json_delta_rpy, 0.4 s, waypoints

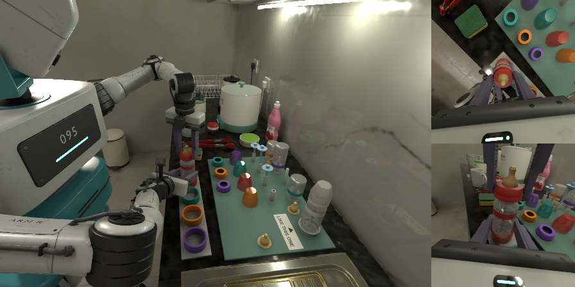R 323 293 57, 20 91 -37, 97 -22 -1, 54. L 322 293 147, 0 0 -100, 95 -31 0, 55. Base. Camera 498 -359 589, -9 86 -51, 99 12 3

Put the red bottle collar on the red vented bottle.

{"right": {"position": {"x": 0.2, "y": 0.2, "z": -0.9}, "rotation": {"roll": -0.2, "pitch": 0.1, "yaw": 0.0}, "grip": 0.34}, "left": {"position": {"x": -0.4, "y": 0.8, "z": -1.2}, "rotation": {"roll": 0.0, "pitch": 0.0, "yaw": -40.9}, "grip": 0.36}, "base": {"forward": -0.2, "left": 0.0, "turn_left": 0.0}}
